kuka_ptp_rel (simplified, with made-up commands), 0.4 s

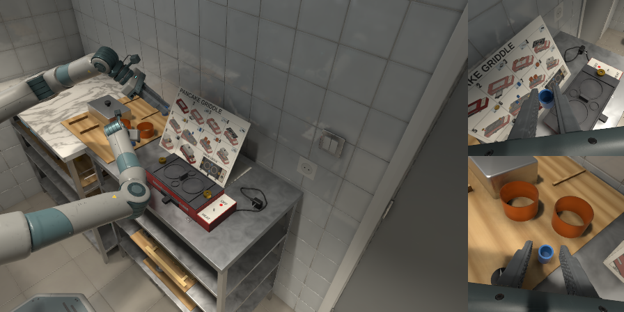R joints 70 5 -74 81 -133 59 30, 741 195 42, 49 51 -71, 72 -69 0, 48. L joints 91 17 -63 85 -108 75 21, 768 -58 321, 50 -50 -70, -70 -71 1, 25. Torso joints 711. Base. Camera 170 -940 981, 58 50 -65, 69 -72 5

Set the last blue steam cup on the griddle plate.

R: PTP_REL {A1 -0.14, A2 -0.13, A3 -0.07, A4 -0.21, A5 -0.15, A6 -0.16, A7 -0.01}
L: GRIP(21.0)
